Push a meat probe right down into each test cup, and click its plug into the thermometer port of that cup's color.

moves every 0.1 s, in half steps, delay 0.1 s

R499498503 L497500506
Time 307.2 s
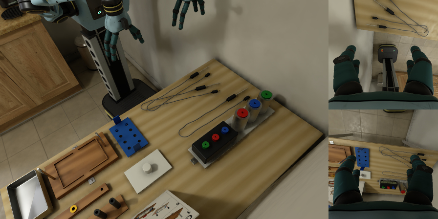C554 R456614407500600500572500570112t519434631i519566631m481566631r481434631e383574428 L517614448500600500428500430112t519566631i519434631m481434631r481566631e486581515

B502498499
B507494498
R498500501 B514488496
B522482494
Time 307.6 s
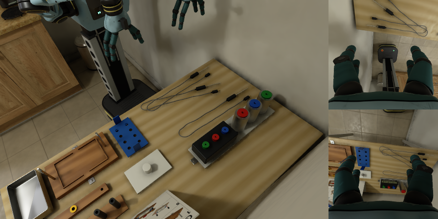C554 R456614406500600500572500569112t519434631i519566631m481566631r481434631e383574427 L517614446500600500428500431112t519566631i519434631m481434631r481566631e486581513

B528475492
B534470490
B540465489
B544462488
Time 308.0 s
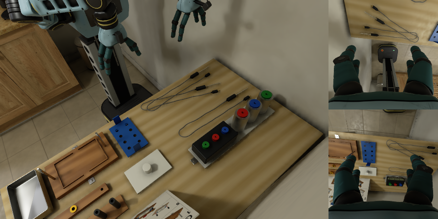C554 R454614387500600500574500567112t519434631i519566631m481566631r481434631e382574412 L516614426500600500426500432112t519566631i519434631m481434631r481566631e486581496

B548458487
B550456485
L497500502 B552454485
B553453485
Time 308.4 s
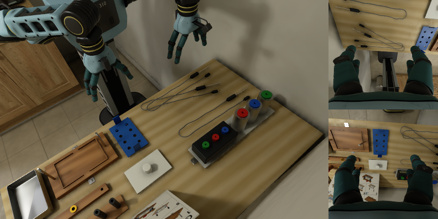C554 R449614357500600500576500564112t519434631i519566631m481566631r481434631e378574386 L512614393500600500424500436112t519566631i519434631m481434631r481566631e486581466

B554453485
B552454485
B550456485
B547459486
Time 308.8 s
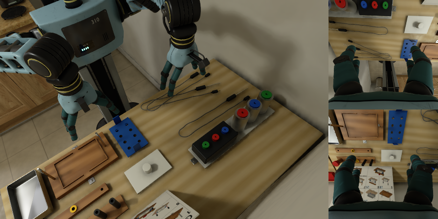C554 R441614325500600500579500561112t519434631i519566631m481566631r481434631e372574357 L507614358500600501421501439112t519566631i519434631m481434631r481566631e483581433

B543463488
B538467489
B532472491
B526477492
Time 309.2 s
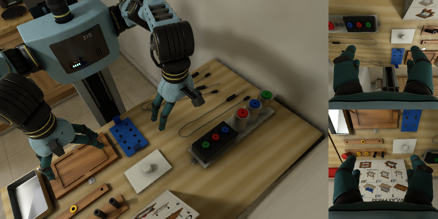C554 R435614300500600500581500558112t519434631i519566631m481566631r481434631e367573334 L501614330500600501419501442112t519566631i519434631m481434631r481566631e481580405

B520483494
B513489496
hold
hold
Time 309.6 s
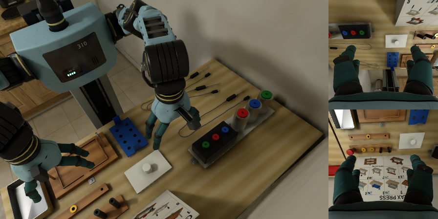C554 R432614289500600501582500557112t519434631i519566631m481566631r481434631e364573323 L499614319500600501418501443112t519566631i519434631m481434631r481566631e479580392

hold
hold
hold
hold
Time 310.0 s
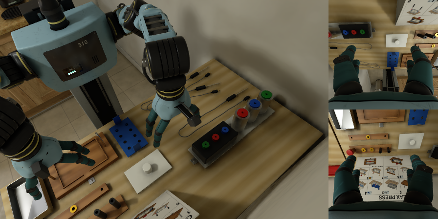C554 R432614291500600500582500557112t519434631i519566631m481566631r481434631e364574323 L499614321500600500418500443112t519566631i519434631m481434631r481566631e479580391

hold
hold
hold
hold
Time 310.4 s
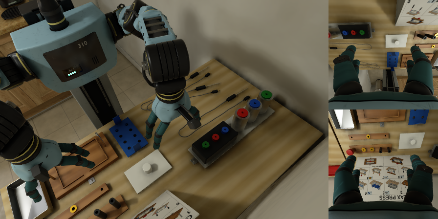C554 R432614290500600500582500557112t519434631i519566631m481566631r481434631e364574322 L499614320500600500418500443112t519566631i519434631m481434631r481566631e479581391

hold
hold
L508506514494496510500t500489500i500511500m500511500r500489500
L517512522487490521500t500488500i500512500m500512500r500488500
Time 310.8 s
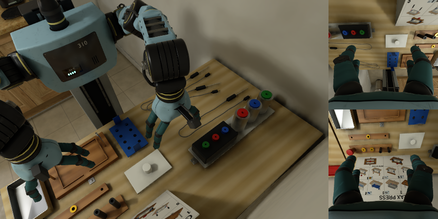C554 R432614290500600500582500557112t519434631i519566631m481566631r481434631e364574322 L499614320500600500418500443112t519566631i519434631m481434631r481566631e479581391

L529518530476482539500t500489500i500511500m500511500r500488500e599488577
L536520530468474548500t500489499i500511499m500511499r500489499
L540520526463466556500t500489500i500511500m500511500r500489500
L542518517460460560500t500488500i500511500m500511500r500489500
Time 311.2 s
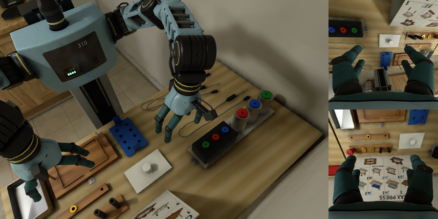C554 R432614290500600500582500557112t519434631i519566631m481566631r481434631e364574322 L503618323480597487427476436086t519550631i519448631m481448631r481551631e492578402

L542514506459454560500t500488500i500512500m500512500r500488500
L543512499459448560500t500488500i500511500m500511500r500488500
L545510495462444559500t500488500i500511500m500511500r500488500
L546508492464442558500t500488500i500512500m500512500r500488500
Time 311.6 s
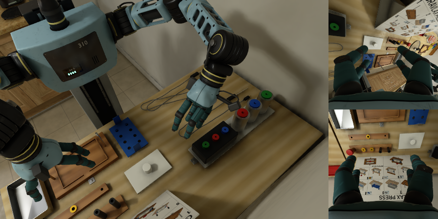C554 R432614290500600500582500557112t519434631i519566631m481566631r481434631e364574322 L510620323457580458459441431058t519536631i519461631m481461631r481538631e508584417

L548508491465440557500t500493500i500512500m500512500r500488500
L551508492466436554500t500495500i500510500m500510500r500495500e537548573
L555506492468436553500t500496500i500505500m500505500r500494500e528544569
L559508494471434554500t500495499i500506499m500506499r500493499
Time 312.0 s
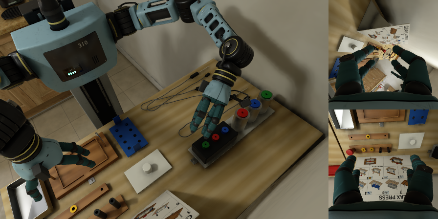C554 R432614290500600500582500557112t519434631i519566631m481566631r481434631e364574322 L518621320455554429504422438037t519527631i519473631m481473631r481528631e516592431

L562508499471434554500t500485496i500521493m500521493r500478493
L566510504472434553500t500499500i500501500m500501500r500499500
L569512509473434554500t500503501
L572512514475434553500
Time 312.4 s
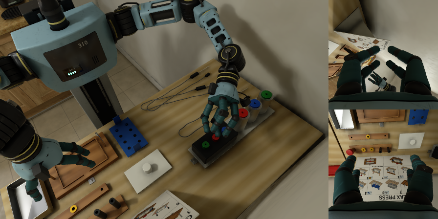C554 R432614290500600500582500557112t519434631i519566631m481566631r481434631e364574322 L529622319473530408548422460019t519518630i519484629m481484629r481516629e519599442

L573514518476434555500i500495501m500495501r500505501
L571514524478434554500
L570516529479436556500
L570518534482436557500
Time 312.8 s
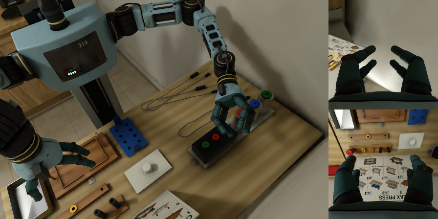C554 R432614290500600500582500557112t519434631i519566631m481566631r481434631e364574322 L542624322503513401580440494031t519524631i519476631m481476631r481524631e521607449

L568520539482438557500
L564520544483438558500
L558522550485438559500
L554522554486438561500
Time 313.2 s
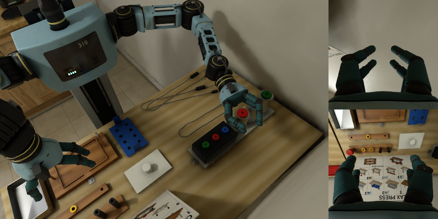C554 R432614290500600500582500557112t519434631i519566631m481566631r481434631e364574322 L554627328534510406591470530032t519524631i519476631m481476631r481524631e520615454

L546526561487438563500
L540530567489438562500
L532532576492440562500
L523534581493442564500
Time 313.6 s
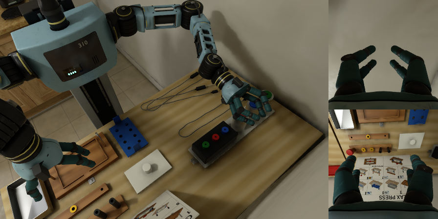C554 R432614290500600500582500557112t519434631i519566631m481566631r481434631e364574322 L563632338559521422579504561032t519524631i519476631m481476631r481524631e520617457

L513536587496442566500
L506540591497442568500
L500544597500444569500
L495548600503444570500
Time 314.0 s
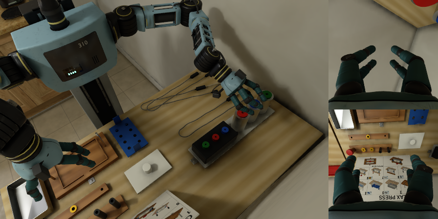C554 R432614290500600500582500557112t519434631i519566631m481566631r481434631e364574322 L566639353569544443548531582032t519524631i519476631m481476631r481524631e519616461

L491550602506446570500
L487552602509448568500
L487552597511452567500
L486552593513456566500
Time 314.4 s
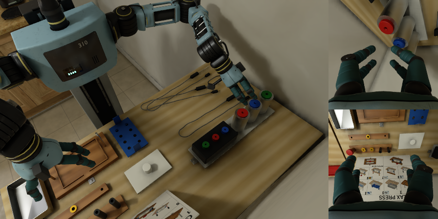C554 R432614290500600500582500557112t519434631i519566631m481566631r481434631e364574322 L565649371560572465507539592032t519524631i519476631m481476631r481524631e518614465

L489552585513460564500
L491550577513462559500
L494550570516464556500
L497550564514466552500
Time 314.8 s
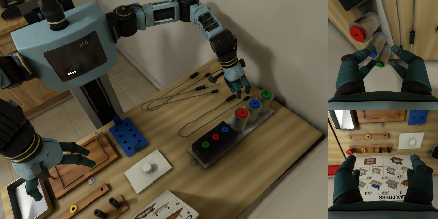C554 R432614290500600500582500557112t519434631i519566631m481566631r481434631e364574322 L563658385537591483473528592032t519524631i519476631m481476631r481524631e518614467

L499550558514470549500
L500548553514472545500
L503546546514476540500
L504542539512480533500
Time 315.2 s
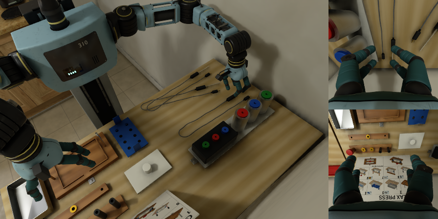C554 R432614290500600500582500557112t519434631i519566631m481566631r481434631e364574322 L563667395512599495452510587032t519524631i519476631m481476631r481524631e518615465

L503530526507488521500
L502514515503494510500
L499504505
hold
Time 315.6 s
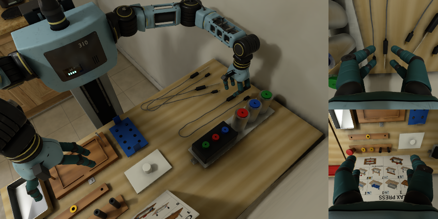C554 R432614290500600500582500557112t519434631i519566631m481566631r481434631e364574322 L564672399500600500445500584032t519524631i519476631m481476631r481524631e519616462

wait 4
L496496500
hold
hold
hold
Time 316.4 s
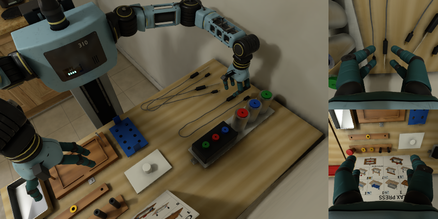C554 R432614290500600500582500557112t519434631i519566631m481566631r481434631e364574322 L564672399500600500445500584032t519524631i519476631m481476631r481524631e519616462

L499516505
L498534508500502500500
L497554511
L497562511500504500500
